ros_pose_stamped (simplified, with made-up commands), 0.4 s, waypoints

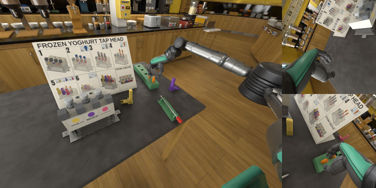R 638 -333 83, 0 0 -100, 75 66 0, 30, tips 15 24 124, 24 69 126, 6 69 125, -10 41 66, -22 39 59. L 395 366 216, 10 24 -97, -95 32 -2, 38, tips 15 -20 124, 24 -73 125, 6 -73 126, -10 -40 66, -21 -39 59. Base. Head -22 33. Camera 150 -33 427, 68 -31 -66, -36 -93 6
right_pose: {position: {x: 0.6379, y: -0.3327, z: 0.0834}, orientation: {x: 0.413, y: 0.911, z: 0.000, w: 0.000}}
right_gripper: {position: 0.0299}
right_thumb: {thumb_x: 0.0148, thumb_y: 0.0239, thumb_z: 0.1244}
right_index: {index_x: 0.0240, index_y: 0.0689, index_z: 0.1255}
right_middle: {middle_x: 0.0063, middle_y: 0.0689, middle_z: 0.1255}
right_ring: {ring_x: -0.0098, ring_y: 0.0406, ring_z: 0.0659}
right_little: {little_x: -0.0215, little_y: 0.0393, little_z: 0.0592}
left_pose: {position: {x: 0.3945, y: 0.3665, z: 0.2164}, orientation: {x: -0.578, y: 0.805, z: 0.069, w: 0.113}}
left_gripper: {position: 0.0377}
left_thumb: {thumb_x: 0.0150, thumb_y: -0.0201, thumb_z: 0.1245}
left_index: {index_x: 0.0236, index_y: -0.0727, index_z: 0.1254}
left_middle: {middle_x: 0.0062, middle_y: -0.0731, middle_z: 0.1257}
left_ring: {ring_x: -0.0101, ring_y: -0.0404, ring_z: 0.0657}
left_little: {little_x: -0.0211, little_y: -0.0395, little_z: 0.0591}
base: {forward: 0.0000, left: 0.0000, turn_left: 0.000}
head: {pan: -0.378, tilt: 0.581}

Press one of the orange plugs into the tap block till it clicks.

right_pose: {position: {x: 0.6383, y: -0.3322, z: 0.0704}, orientation: {x: 0.412, y: 0.911, z: 0.000, w: 0.001}}
right_gripper: {position: 0.0080}
right_thumb: {thumb_x: 0.0148, thumb_y: 0.0330, thumb_z: 0.1245}
right_index: {index_x: 0.0242, index_y: 0.0572, index_z: 0.1258}
right_middle: {middle_x: 0.0063, middle_y: 0.0566, middle_z: 0.1257}
right_ring: {ring_x: -0.0099, ring_y: 0.0406, ring_z: 0.0658}
right_little: {little_x: -0.0212, little_y: 0.0392, little_z: 0.0595}
left_pose: {position: {x: 0.3946, y: 0.3666, z: 0.2165}, orientation: {x: -0.579, y: 0.805, z: 0.069, w: 0.113}}
left_thumb: {thumb_x: 0.0152, thumb_y: -0.0195, thumb_z: 0.1245}
left_middle: {middle_x: 0.0061, middle_y: -0.0731, middle_z: 0.1257}
left_ring: {ring_x: -0.0102, ring_y: -0.0407, ring_z: 0.0655}
left_little: {little_x: -0.0215, little_y: -0.0395, little_z: 0.0585}
base: {forward: 0.0001, left: 0.0000, turn_left: 0.000}
